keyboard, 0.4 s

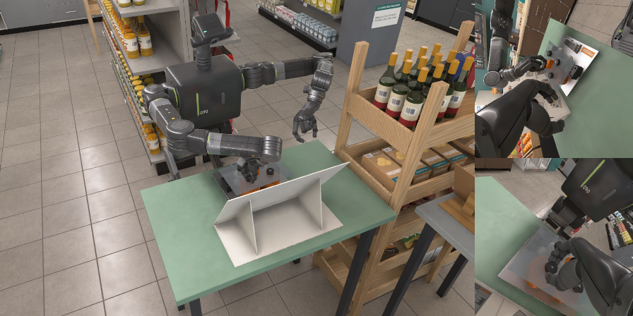R 36 893 999, 0 100 0, -49 0 87, 22, tips 15 28 124, 24 65 125, 6 65 125, -10 40 62, -21 39 56. L 267 820 1152, 26 88 -41, 91 -9 40, 45, tips 15 -17 124, 24 -76 125, 6 -77 125, -10 -40 66, -21 -39 59. Base. Camera 992, -1 63 78, 100 1 0

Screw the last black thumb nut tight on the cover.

R> e38 x15 thumb 0 -4 2 index 0 1 0 middle -1 1 0 ring 0 0 -3 little 0 1 -3
